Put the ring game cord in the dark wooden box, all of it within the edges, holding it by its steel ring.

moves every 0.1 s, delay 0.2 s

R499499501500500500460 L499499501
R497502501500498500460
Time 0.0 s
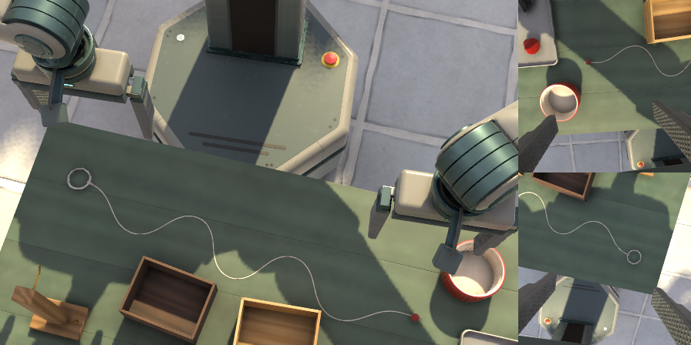C570 R445732356500600500401500516128e366667389 L555738317500600500401500516128e619683371

R492507501500495500460
R484519501500489500478
R475532500500483500500
R468545500500477500500
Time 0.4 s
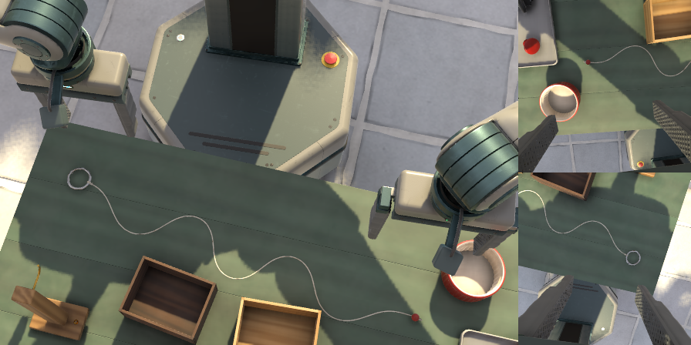C570 R443735356500600500401500511066e364669390 L555738317500600500401500516128e619683371

R466553499500474500500e474537514
R468559499500473500500e478537513
R473562500499472500500
R479563500499474500500
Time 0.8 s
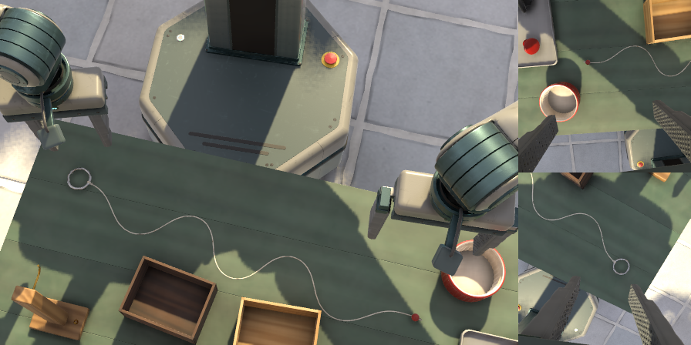C570 R432752355500600501402500482066e356681394 L555738317500600500401500516128e619683371

R485561501499476500500
R491551500499482500500
R495537501500487500500
R498522501500492500500
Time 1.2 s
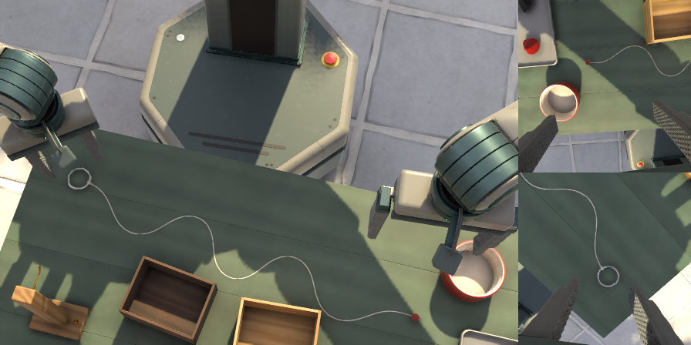C570 R426771355500600500410500457066e353691396 L555738317500600500401500516128e619683371

hold
hold
R500499501499500500500
R500499501
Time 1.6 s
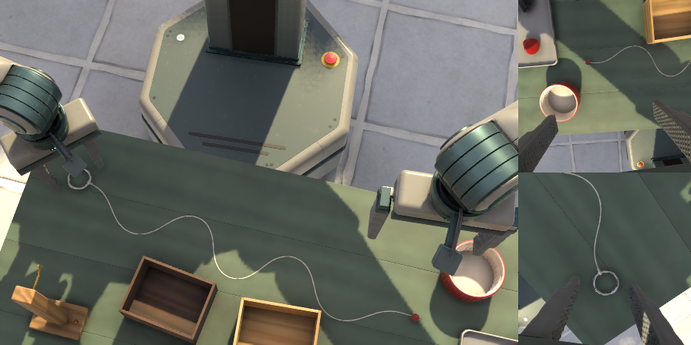C570 R425779355500600501414500449066e352697396 L555738317500600500401500516128e619683371

hold
hold
R499501502
R498503502
R497505502
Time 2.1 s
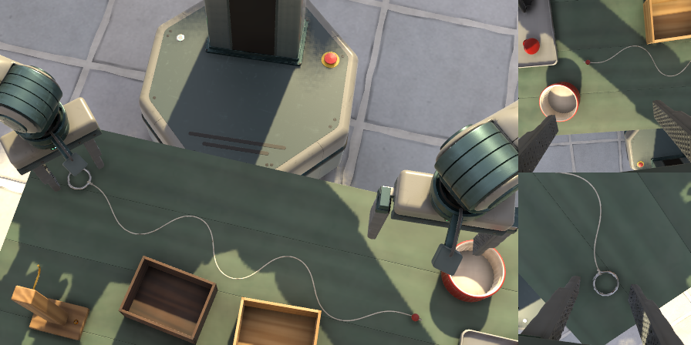C570 R425779355500600500414500449066e352697396 L555738317500600500401500516128e619683371

R497505502
R497505502
R498505502
R499505501
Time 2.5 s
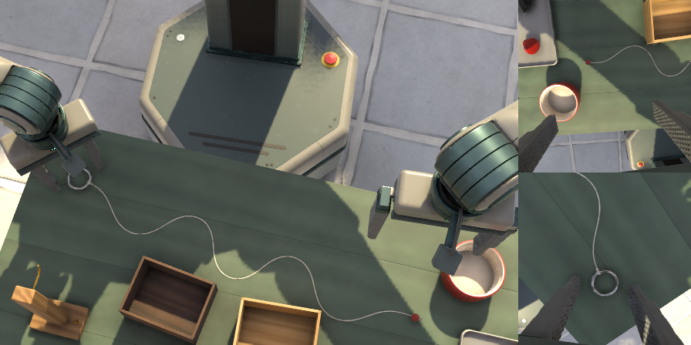C570 R425780355500600500414500449066e352698397 L555738317500600500401500516128e619683371

R500506501
R500506501
R500506501
R500505501
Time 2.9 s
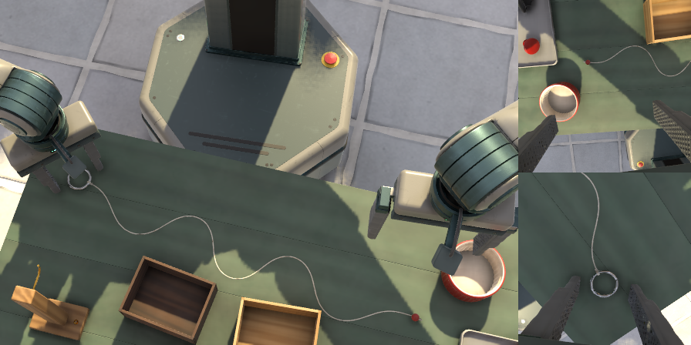C570 R424783356500600500414500449066e352699397 L555738317500600500401500516128e619683371

R500505501
R500505501
R500506501
R500506501
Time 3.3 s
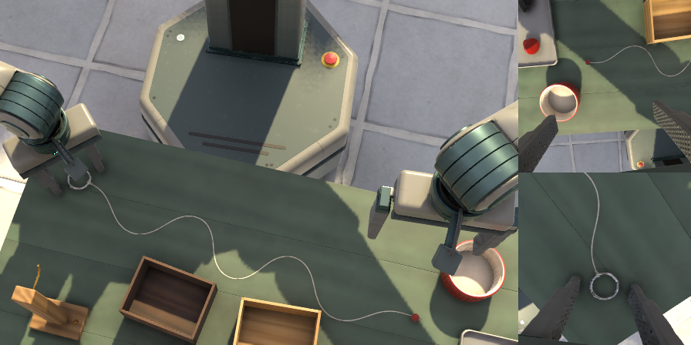C570 R424785356500600500414500449066e352701397 L555738317500600500401500516128e619683371

R500499501
hold
hold
hold
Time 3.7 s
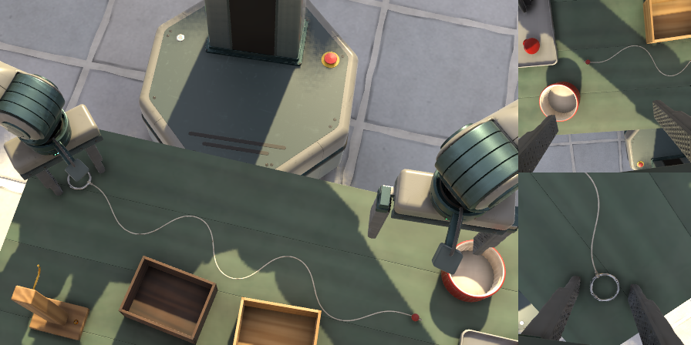C570 R425785356500600500414500449066e352701397 L555738317500600500401500516128e619683371

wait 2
R499499501500500500460
R499499501500500500460
R499499501500501500460
R500499501500501500490
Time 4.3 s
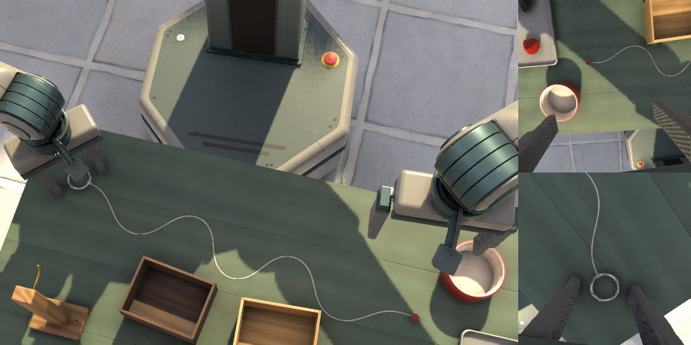C570 R424785356500600500414500449052e352701397 L555738317500600500401500516128e619683371

R500499501500500500490
R500495501500500500490
R501488500
R504473497500501500500
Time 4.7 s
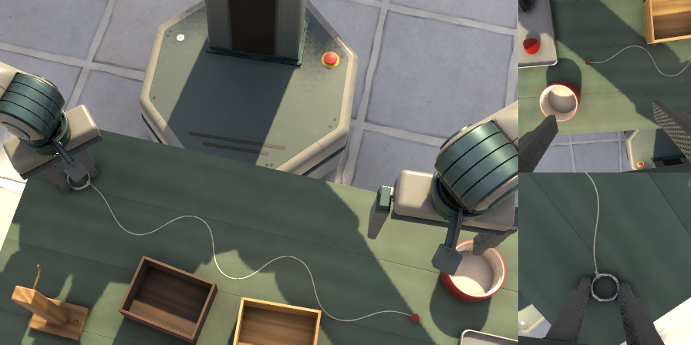C570 R424785356500600500414500449038e352701397 L555738317500600500401500516128e619683371

R508458493500502500500
R515443487497503500500
R521434481493503500500
R527429475488503499500e516461487
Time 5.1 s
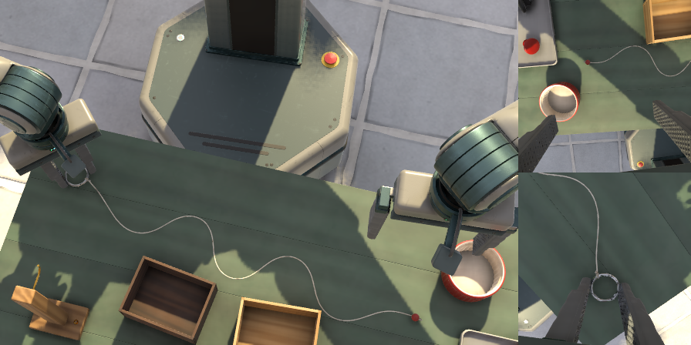C570 R426776354500600500413500451038e353697396 L555738317500600500401500516128e619683371

R530429471485503498500e519459487
R532430469482504497500
R534431468481503496500
R534432468481503496500
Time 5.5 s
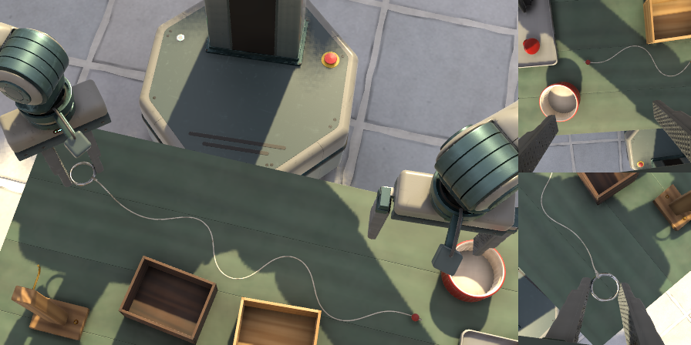C570 R435752345501599486411495454038e357684392 L555738317500600500401500516128e619683371

R534432467481503495500
R532431467481503494500
R532430468481503493500
R530429470481502492500e518471497
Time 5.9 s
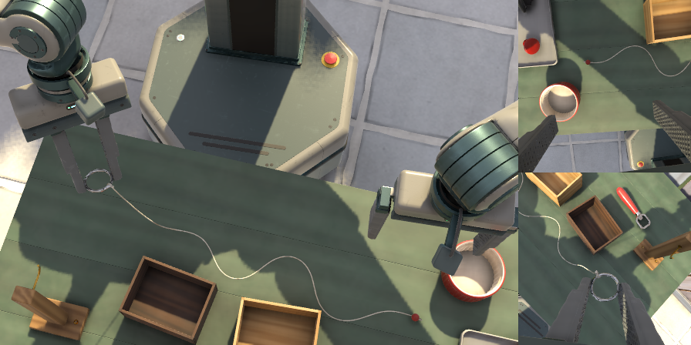C570 R448726332505592462409489461038e366670388 L555738317500600500401500516128e619683371

R529427472481502492500
R527426473481502492500
R525424475482502492500
R523423477483502492500
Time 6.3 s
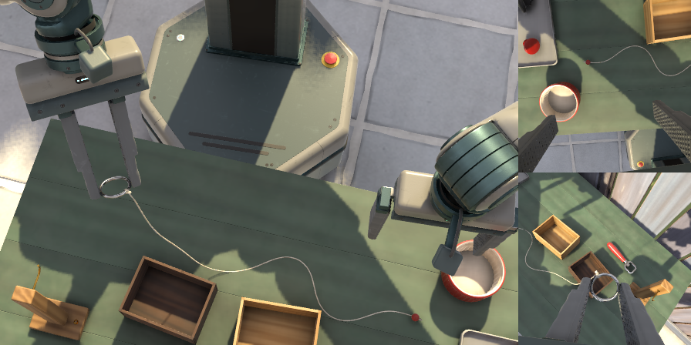C570 R458705323511583445407489465038e370662388 L555738317500600500401500516128e619683371

R520422480483502492500
R517420483484502492500
R514419486485502492500
R511417490486501492500
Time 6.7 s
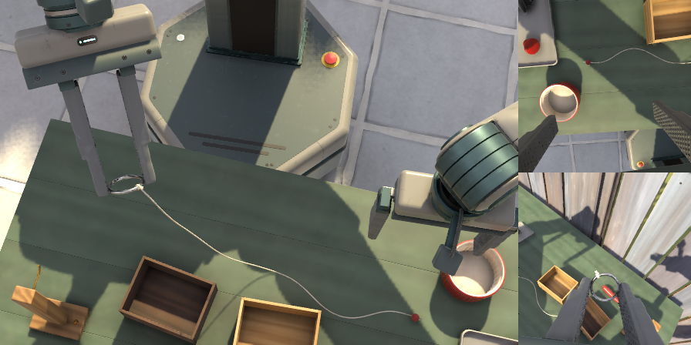C570 R466679315517570430405492469038e376653388 L555738317500600500401500516128e619683371

R508417493487501493500
R504420496488501493500
R502424499490502494500e511474511
R500432498492502495500e511476510
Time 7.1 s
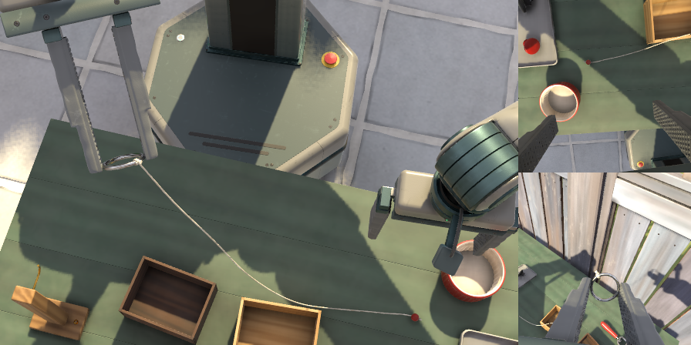C570 R470648311521555419404496472038e381642391 L555738317500600500401500516128e619683371

R498440496493502497500
R496450492495502498500
R494458490496502499500
R494466490497501499500
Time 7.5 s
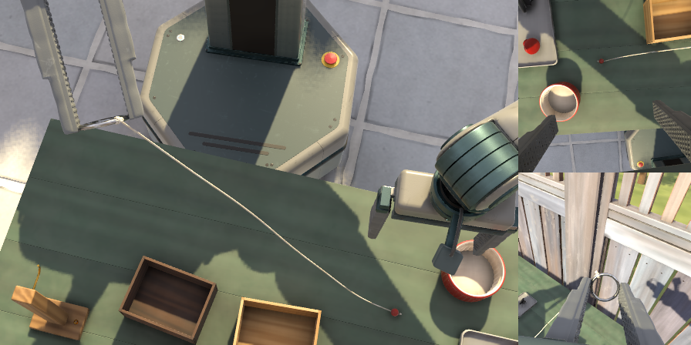C570 R470628309522548415403498474038e384635394 L555738317500600500401500516128e619683371

R495471492497501499500
R496476495
R497480497498501499500
R498483499
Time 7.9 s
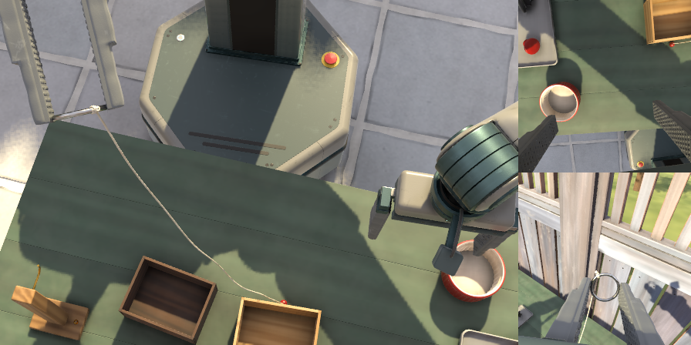C570 R468617305521545413403498475038e388631395 L555738317500600500401500516128e619683371

R498486501
R499488501
R499489502499500499500
R499488502
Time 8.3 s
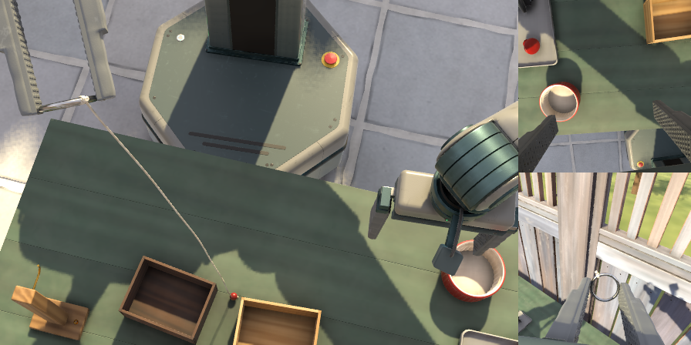C570 R468612305521544413403499476038e391629396 L555738317500600500401500516128e619683371

R499485502
R499476502499501499500
R500465502
R500453502499501498500
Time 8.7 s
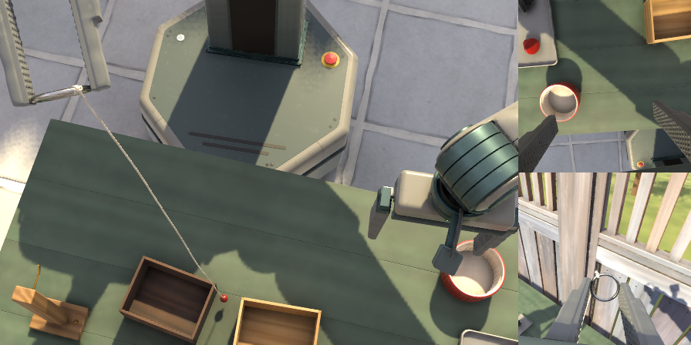C570 R468607304521543412403499476038e393627396 L555738317500600500401500516128e619683371

R499446503499501498500
R499451503499501498500
R499462502499501498500
R498478502
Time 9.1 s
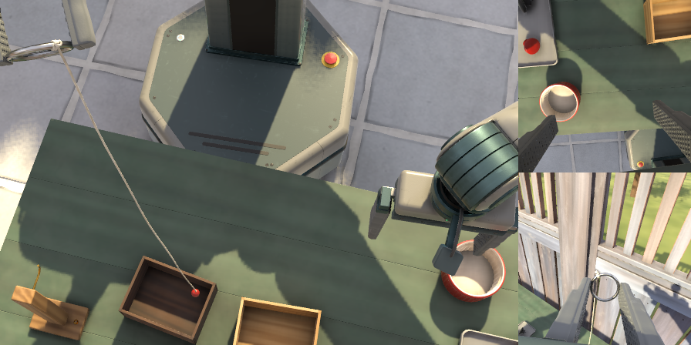C570 R469592305522543412403501477038e400621399 L555738317500600500401500516128e619683371

R498489501
hold
hold
hold
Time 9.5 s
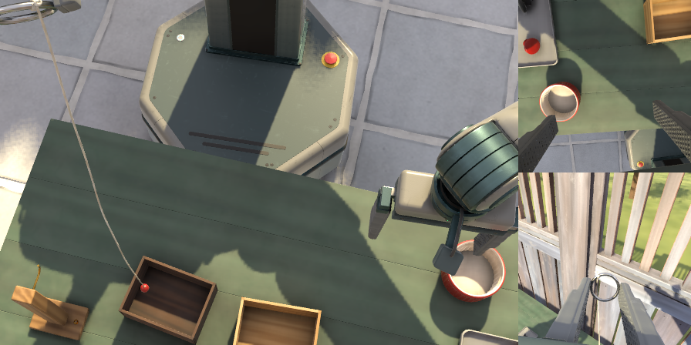C570 R468585305521542412403502477038e406617401 L555738317500600500401500516128e619683371

hold
hold
hold
R498498503
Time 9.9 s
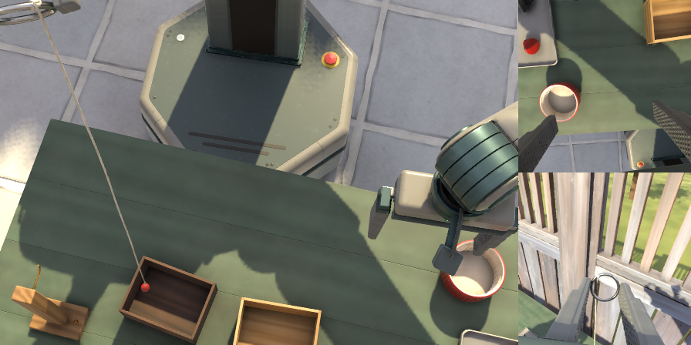C570 R469585305521542412403502477038e406617401 L555738317500600500401500516128e619683371

R497498504
hold
hold
hold
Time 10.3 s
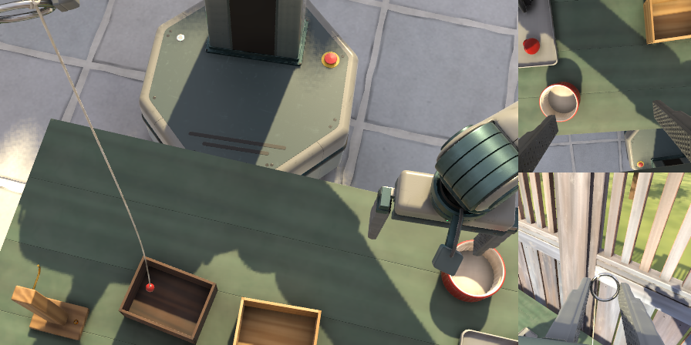C570 R468585305521542412403502477038e406617401 L555738317500600500401500516128e619683371

hold
hold
hold
hold
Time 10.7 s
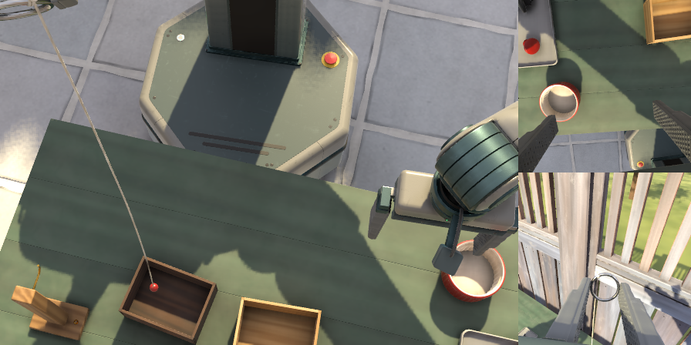C570 R468585305521542412403502477038e406617401 L555738317500600500401500516128e619683371

R498506502
R496515502501500500500
R490531500501501500500
R483546499501502500500
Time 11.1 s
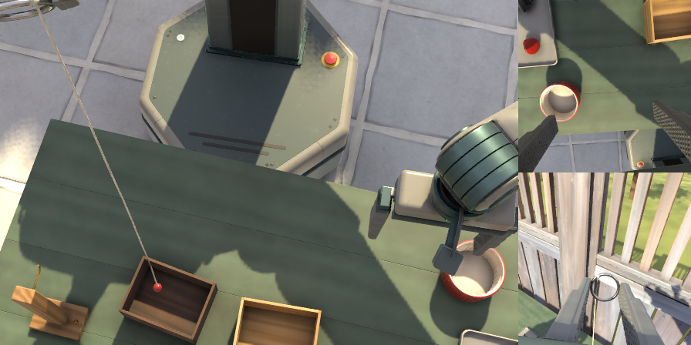C570 R468586305521542412403502478038e404618401 L555738317500600500401500516128e619683371

R481561498501503499500
R483571499502503499500
R490577501504502498500
R496580503506502498500
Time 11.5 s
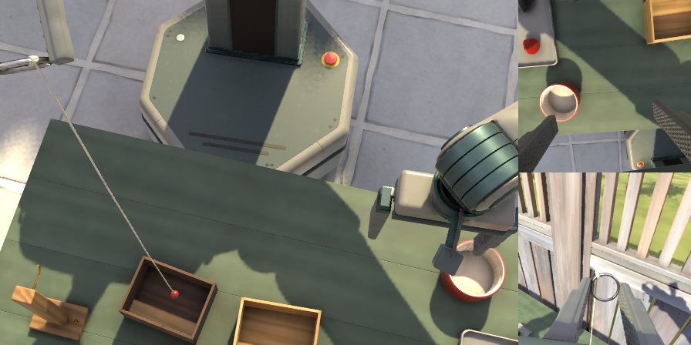C570 R463605304519542411402503481038e391627398 L555738317500600500401500516128e619683371

R500582504508502498500
R500582504509502498500
R499582504511502498500
R499582504512502498500
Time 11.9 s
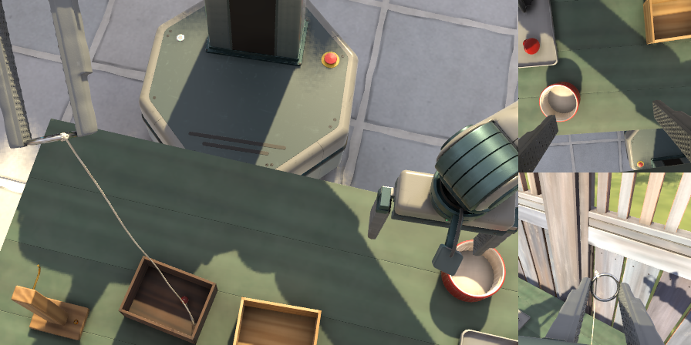C570 R462629304518547414402506483038e383635395 L555738317500600500401500516128e619683371

R499582504513502498500
R499582504514502499500
R499581504515503500500
R499580505517503500500
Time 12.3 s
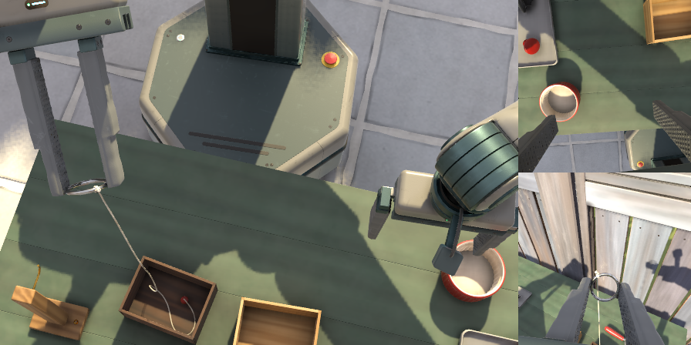C570 R462658305517558420401510487038e378646390 L555738317500600500401500516128e619683371

R500580505518503500500
R500580505519503500500
R499580505519503501500
R499580505520504502500
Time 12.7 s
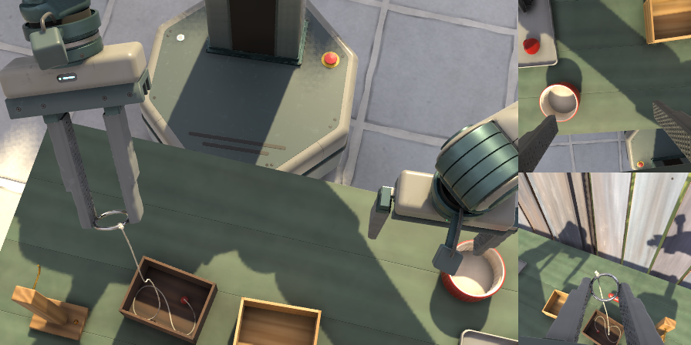C570 R462689306514574435401513494038e378660384 L555738317500600500401500516128e619683371

R499579504521504502500
R500579504521504502500
R501578501522504502500
R502578498522504503500e529535479
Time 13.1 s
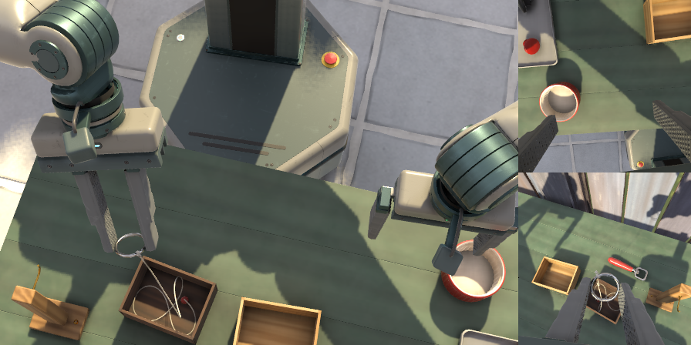C570 R462717307509588454401511501038e382671377 L555738317500600500401500516128e619683371

R504578495522504503500e534537479
R506577494521504503500e541538478
R505574494520503503500
R504570496518502504500
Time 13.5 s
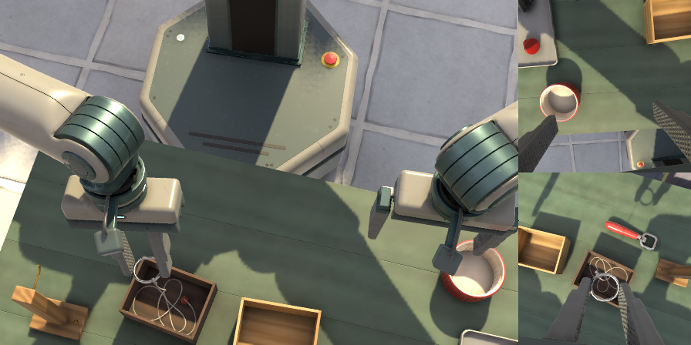C570 R464744305504598479401506508038e392683371 L555738317500600500401500516128e619683371

R502563498515501503500
R500556500510500502500
R499548501505500501500
R499541502
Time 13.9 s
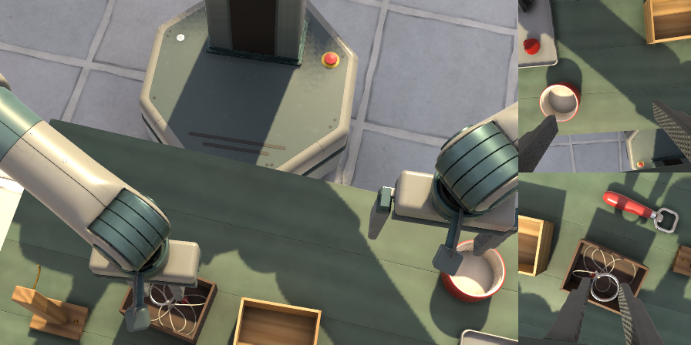C570 R465767304501600499401501510038e405696366 L555738317500600500401500516128e619683371

R499532501
R499524501500500500500
R499514501
hold
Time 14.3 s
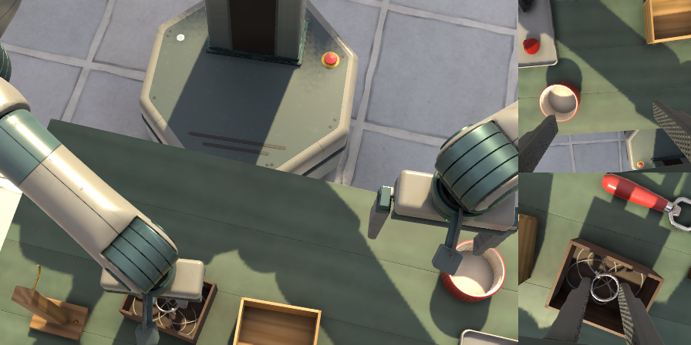C570 R465778304500600500401500510038e407702366 L555738317500600500401500516128e619683371

hold
hold
hold
hold
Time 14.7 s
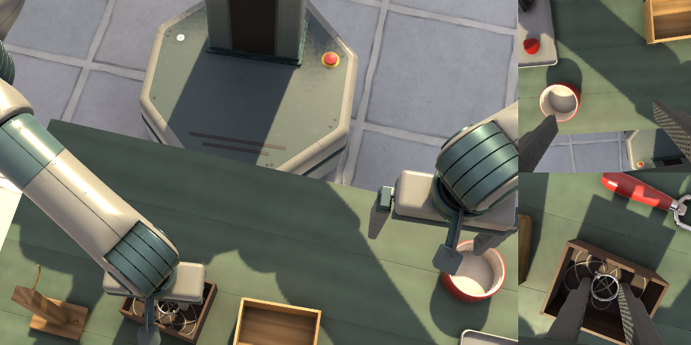C570 R465781304500600500401500510038e407704366 L555738317500600500401500516128e619683371

R500498501500500500513
R500496501
R500489501
R499480501
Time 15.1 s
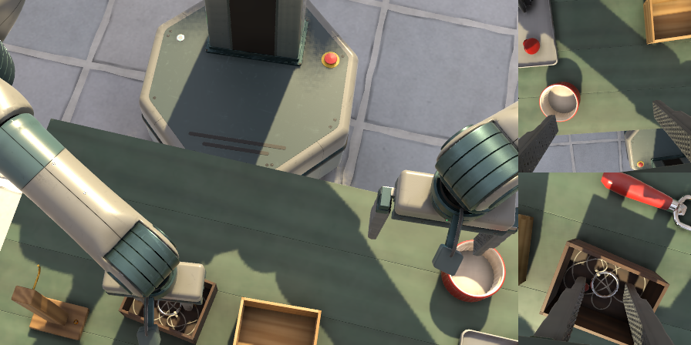C570 R465781304500600501401500510051e407704366 L555738317500600500401500516128e619683371

R499463501
R499448502
R499436501
R500435502
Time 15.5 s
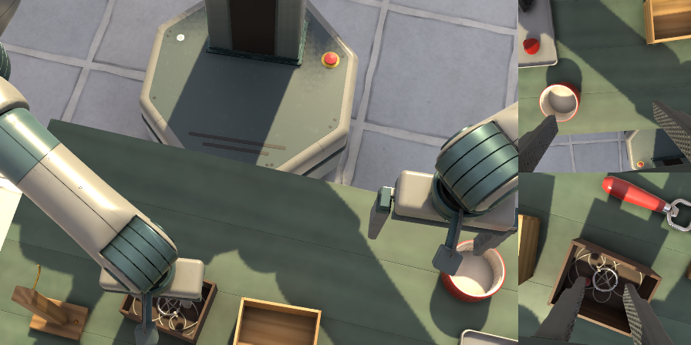C570 R465771304500600500401500510051e406698366 L555738317500600500401500516128e619683371

R499447502
R500462502
R499479501
hold
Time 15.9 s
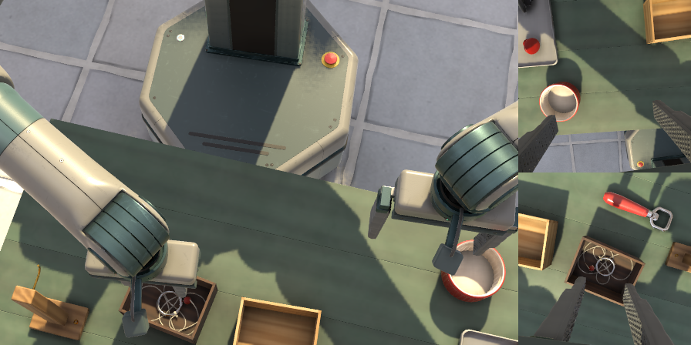C570 R465753304500600500401500510051e406689366 L555738317500600500401500516128e619683371

hold
hold
R499499502
hold
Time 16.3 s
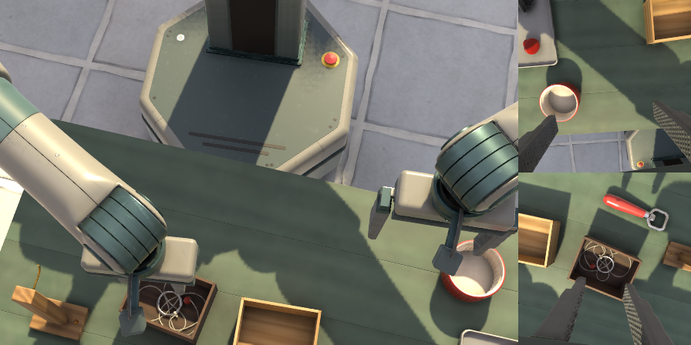C570 R465750304500600501401500510051e407686366 L555738317500600500401500516128e619683371

hold
hold
hold
hold
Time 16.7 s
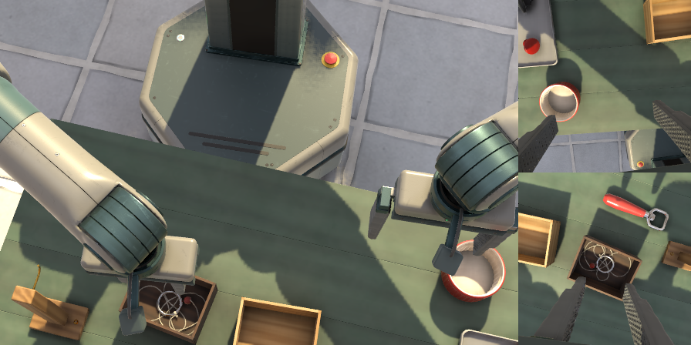C570 R465750304500600501401500510051e407686366 L555738317500600500401500516128e619683371

hold
hold
hold
hold
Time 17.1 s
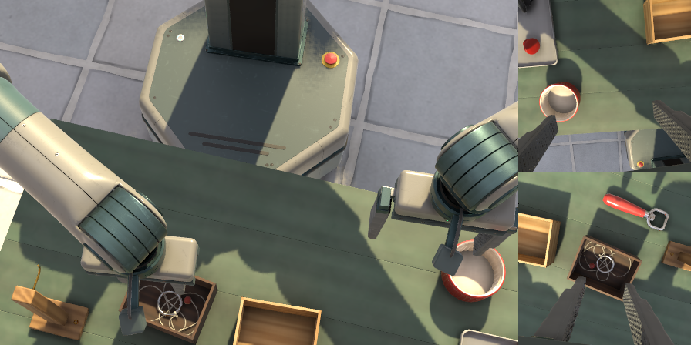C570 R465750304500600501401500510051e407686366 L555738317500600500401500516128e619683371

hold
hold
hold
hold
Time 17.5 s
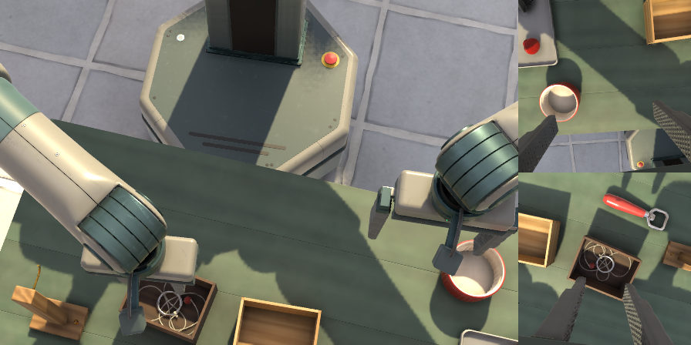C570 R465750304500600501401500510051e407686366 L555738317500600500401500516128e619683371

hold
hold
hold
hold
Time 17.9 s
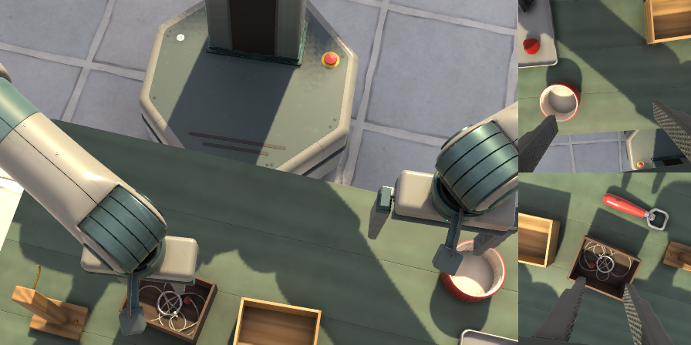C570 R465750304500600501401500510051e407686366 L555738317500600500401500516128e619683371

done
